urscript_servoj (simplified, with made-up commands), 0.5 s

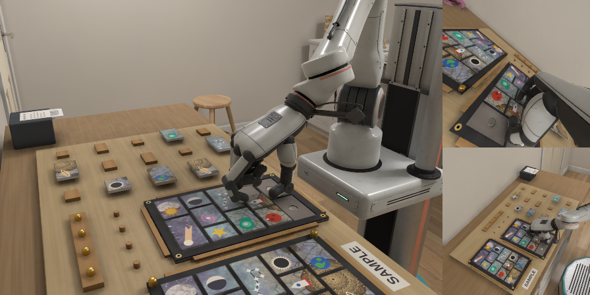R joints -34 -4 127 -60 37 64, 530 220 27, 8 -3 -100, 100 -3 9, 28, tips 24 32 155, 24 101 156, 9 62 105, -14 57 93, -30 56 85. Torso joints 380. Base. Camera 910 820 442, -41 -82 -39, -89 45 0
servoj([-0.5915, -0.0755, 2.2192, -1.0486, 0.6506, 1.1093])
rq_move(203)
set_thumb([0.024, 0.032, 0.155])
set_index([0.024, 0.101, 0.156])
set_middle([0.009, 0.062, 0.105])
set_ring([-0.014, 0.057, 0.093])
set_little([-0.030, 0.056, 0.085])
set_torso([0.380])
set_base([0.000, 0.000, 0.0000])

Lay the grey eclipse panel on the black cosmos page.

servoj([-0.4415, -0.0595, 2.0984, -0.8244, 0.6343, 0.7782])
rq_move(201)
set_thumb([0.023, 0.031, 0.156])
set_index([0.023, 0.102, 0.158])
set_middle([0.009, 0.061, 0.105])
set_ring([-0.015, 0.057, 0.094])
set_base([0.000, 0.000, -0.0001])
